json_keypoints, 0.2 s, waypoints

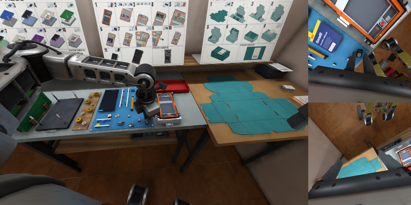R 295 -260 246, 0 0 -100, 0 100 0, 110. L 380 118 28, 0 0 -100, -71 -71 0, 22. Base. Head 15 45. Camera 118 21 408, 68 18 -71, 26 -97 0
{"right": {"points": [294.9, -260.0, 366.4, 294.9, -325.0, 246.4, 295.0, -195.0, 246.4]}, "left": {"points": [379.5, 118.1, 148.0, 365.2, 103.1, 27.9, 394.7, 132.6, 28.0]}, "base": [0.0, 0.0, 0.000], "head": [0.261, 0.786]}

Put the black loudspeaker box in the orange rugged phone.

{"right": {"points": [295.3, -259.9, 366.4, 295.2, -324.8, 246.4, 295.3, -194.8, 246.4]}, "left": {"points": [380.0, 118.4, 137.4, 365.7, 103.4, 17.3, 395.2, 132.9, 17.4]}}
